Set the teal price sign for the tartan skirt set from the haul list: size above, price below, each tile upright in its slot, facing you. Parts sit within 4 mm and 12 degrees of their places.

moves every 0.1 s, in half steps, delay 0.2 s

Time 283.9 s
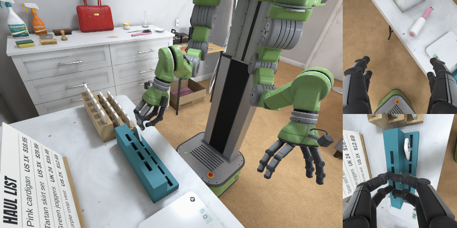C537 R488609375468592479576538553000t518478647i518489632m482491632r482476647e528580458 L590605329492588453400492503126t518574647i518426647m482426647r482574647e605595420

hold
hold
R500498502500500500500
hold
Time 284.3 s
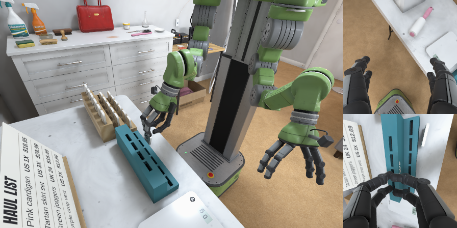C537 R490609373468592478576539553000t518478647i518489632m482491633r482476647e528580457 L590605329492588453400492503126t518574647i518426647m482426647r482574647e605595420

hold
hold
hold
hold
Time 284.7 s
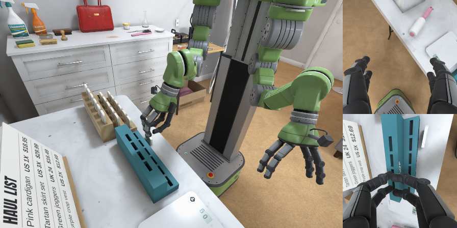C537 R490609373468592479576539553000t518478647i518489632m482491633r482476647e529579456 L590605329492588453400492503126t518574647i518426647m482426647r482574647e605595420

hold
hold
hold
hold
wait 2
